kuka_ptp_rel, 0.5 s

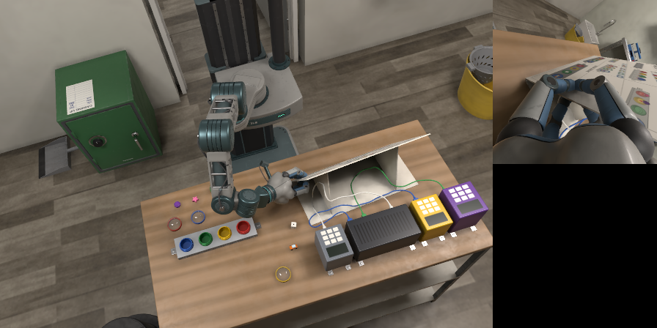R joints 33 -15 56 102 -73 46 -9, 467 81 881, -36 82 -45, 85 48 20, 4, tips 0 -10 156, 9 0 157, 0 13 155, -11 0 156. Torso joints 575. Base. Camera 1169 -155 2186, -53 4 -84, 26 96 -12

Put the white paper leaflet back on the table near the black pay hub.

PTP_REL {A1 -1.83, A2 2.16, A3 1.89, A4 -5.03, A5 -2.54, A6 0.89, A7 3.25}
GRIP(0.0)
SET_middle({middle_x 0.5, middle_y 0.0, middle_z 1.0})
SET_ring({ring_x -0.1, ring_y -1.0, ring_z 1.0})
